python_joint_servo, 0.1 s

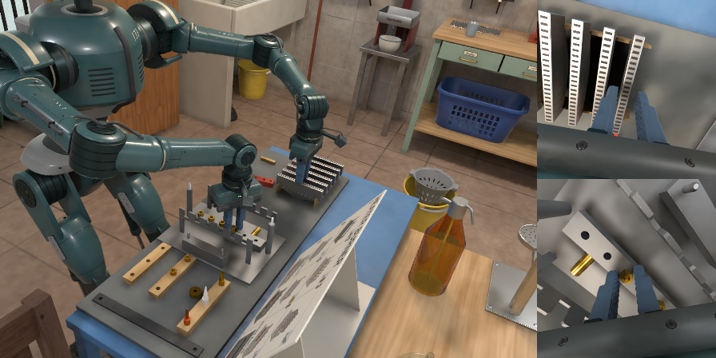R joints 86 15 -103 81 -92 75 -83, 486 -32 55, 0 0 -100, -50 -87 0, 20. L joints 84 37 -93 78 -93 83 -139, 545 220 87, 0 0 -100, 0 -100 0, 22. Torso joints 389. Base. Camera 901 -760 759, -35 75 -56, 87 48 10
right.servo_j([1.503, 0.264, -1.800, 1.422, -1.603, 1.317, -1.448])
right.gripper.move(0.020)
left.servo_j([1.466, 0.647, -1.623, 1.360, -1.632, 1.441, -2.423])
left.gripper.move(0.022)
torso.move(0.389)
base.move(0.000, 0.000, 0.000)

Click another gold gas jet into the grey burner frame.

right.servo_j([1.529, 0.273, -1.785, 1.437, -1.583, 1.344, -1.448])
